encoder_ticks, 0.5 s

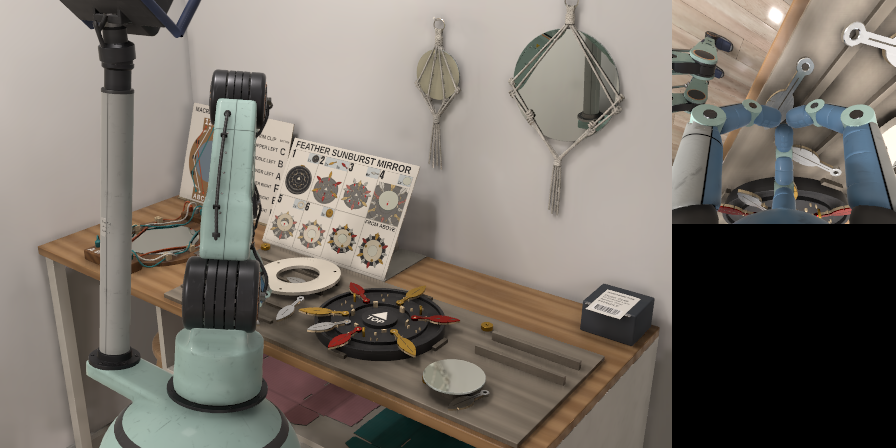R joints -43 36 108 -12 31 52, 327 327 43, 0 0 -100, 100 1 0, 7, tips 0 -12 133, 10 6 133, -10 6 132. Torso joints 259. Base. Camera -857 -932 950, 71 59 -38, 64 -77 -2
1563,2456,3276,1911,2395,2640,7,0,-12,133,10,6,133,-10,6,132,259,0,0,2048

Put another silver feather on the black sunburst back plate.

1544,2472,3312,1777,2327,2786,7,0,-12,133,10,6,133,-10,6,132,259,0,0,2048
